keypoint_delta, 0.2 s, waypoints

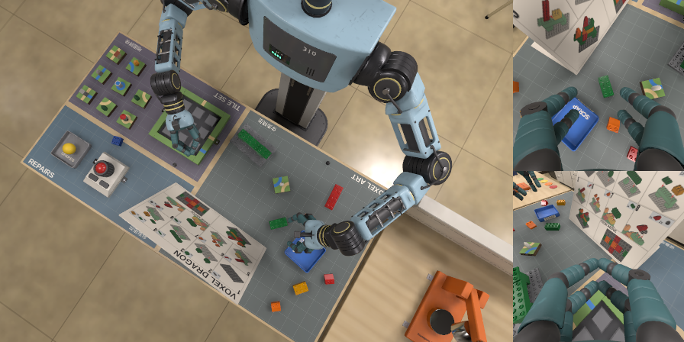R -227 950 217, 21 59 -78, -96 0 -26, 0, tips 19 -7 130, 19 6 131, -19 6 130, -19 -7 130. L 118 965 -50, -49 87 2, 6 0 100, 57, tips 19 37 131, 19 -37 131, -19 -37 131, -19 36 131. Base. Camera 1115, -1 99 15, 100 1 0

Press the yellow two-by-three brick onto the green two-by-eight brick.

R500500500504500501495500499t500501499i500496499m500496499r500502499 L538506440460482480489482472t500501500i500499500m500499500r500500500
